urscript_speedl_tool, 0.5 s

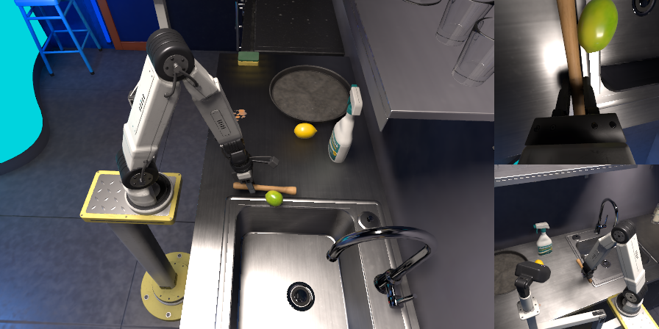R 22 861 531, 30 93 -20, -3 -20 -98, 18. Camera 896, 1 81 58, 100 -1 0

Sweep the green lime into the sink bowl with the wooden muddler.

speedl(in_tool([0.008, 0.062, -0.036, -0.01, -0.01, 0.00]), a=5)
rq_move(254)
